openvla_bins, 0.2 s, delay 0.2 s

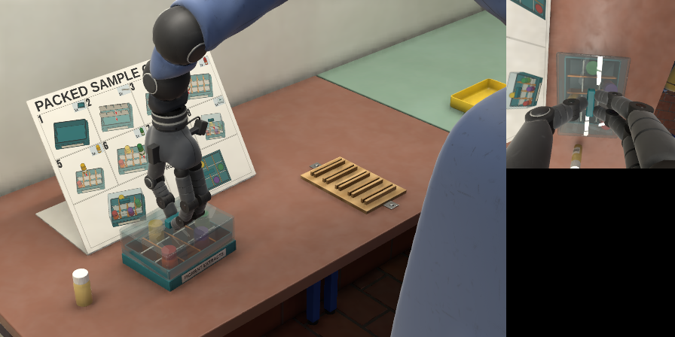R -136 78 1504, 2 86 50, 74 33 -59, 8, tips 0 -16 176, 15 15 177, -15 15 178. Camera 916, -2 -87 -50

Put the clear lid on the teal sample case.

128 127 127 128 128 128 17 128 112 134 128 140 133 128 141 133
